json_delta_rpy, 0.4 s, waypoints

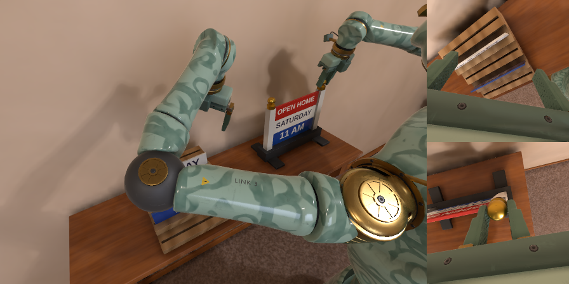R 590 -177 259, 31 3 -95, 8 -100 -1, 27. L 514 343 304, 33 8 -94, -63 -73 -28, 110. Base. Camera 1 511 638, 74 -27 -61, -40 -91 -8

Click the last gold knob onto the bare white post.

{"right": {"position": {"x": 1.4, "y": -0.6, "z": -14.6}, "rotation": {"roll": -0.1, "pitch": 0.3, "yaw": 0.1}, "grip": 0.00}, "left": {"position": {"x": 0.5, "y": 0.0, "z": -0.4}}, "base": {"forward": -0.1, "left": 0.2, "turn_left": 0.0}}
